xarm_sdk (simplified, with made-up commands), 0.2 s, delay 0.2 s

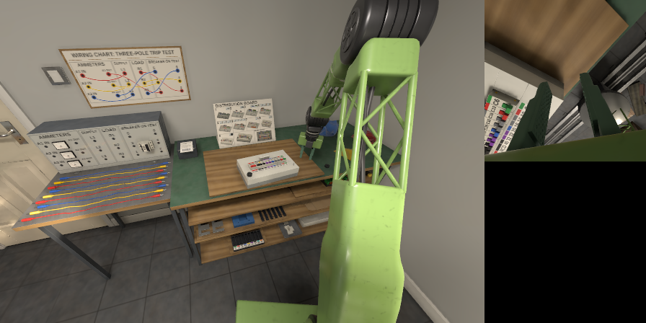R 814 -103 109, 0 0 -100, -36 -93 0, 39. Base. Head 3 38. Camera 26 200 694, 78 4 -62, 6 -100 0
arm.set_servo_cartesian([813.7, -103.5, 109.0, -179.8, 0.2, -20.9])
arm.set_gripper_position(317)
base.move(0.0, 0.0, 0.0)
head.move(3.2, 38.4)

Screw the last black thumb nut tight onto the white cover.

arm.set_servo_cartesian([850.6, -196.0, 83.6, -179.9, -0.2, 1.6])
